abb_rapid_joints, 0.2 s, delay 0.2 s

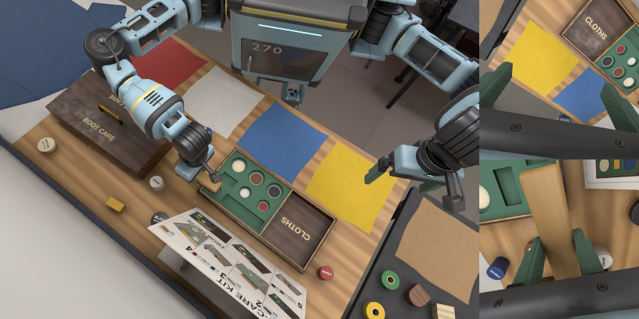R joints 109 39 -97 99 -92 83 -6, 498 -189 134, 0 0 -100, 91 -41 0, 35. L joints 122 39 -74 80 96 -115 43, 530 274 381, 0 0 -100, 0 -100 0, 110. Torso joints 465. Base. Camera 813 -58 969, -42 -2 -91, -17 98 6
T_ROB_R: MoveAbsJ [108.7,38.9,-96.8,99.0,-91.6,83.3,-5.8], vmax, fine, tool0;
T_ROB_R: g_MoveTo 35.2;
T_ROB_L: MoveAbsJ [122.0,39.4,-74.2,79.6,96.4,-115.4,43.2], vmax, fine, tool0;
T_ROB_L: g_MoveTo 110.0;
Set_torso [465.5];
Set_base [0.0,0.0,0.0];

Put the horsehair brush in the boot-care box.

T_ROB_R: MoveAbsJ [107.1,24.3,-96.2,86.2,-91.6,82.9,-2.3], vmax, fine, tool0;
T_ROB_R: g_MoveTo 29.3;
T_ROB_L: MoveAbsJ [122.0,39.4,-74.1,79.6,96.5,-115.4,43.2], vmax, fine, tool0;
Set_base [-0.2,0.2,0.0];
